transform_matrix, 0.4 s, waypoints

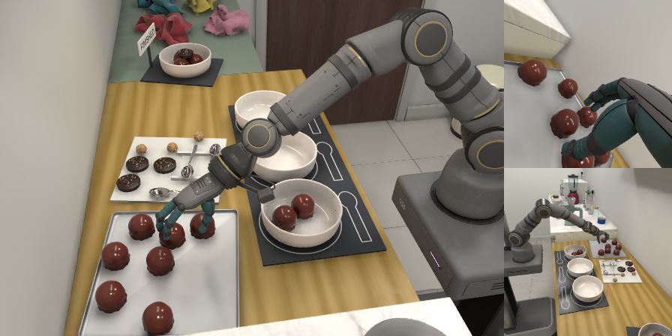R 653 48 88, 30 6 -95, 91 29 30, 58, tips 13 4 104, 18 75 105, 3 75 105. Base. Camera 625 615 697, -13 -76 -64, -99 16 0
matrix: -0.299 0.907 0.298 0.653 0.954 0.293 0.064 0.048 -0.029 0.303 -0.952 0.088; gripper: 0.058; thumb: 0.013 0.004 0.104; index: 0.018 0.075 0.105; middle: 0.003 0.075 0.105
base: 0.000 0.000 0.000

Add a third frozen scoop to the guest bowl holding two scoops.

matrix: -0.403 0.867 0.294 0.703 0.915 0.382 0.129 0.055 0.000 0.321 -0.947 0.041; gripper: 0.059
